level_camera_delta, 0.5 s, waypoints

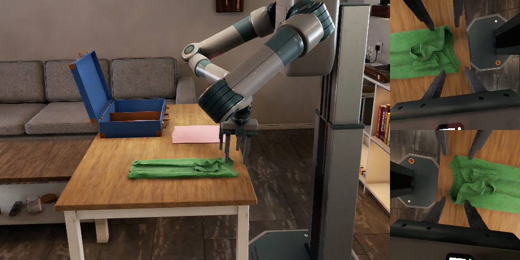R 126 633 1662, -9 99 -14, -100 -9 -2, 58. L 139 632 1523, -8 99 14, 100 8 2, 58. Base. Camera 701, -1 32 95, 100 2 0

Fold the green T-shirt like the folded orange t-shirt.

R500552498500499500500 L501552499500501501500 B500500500
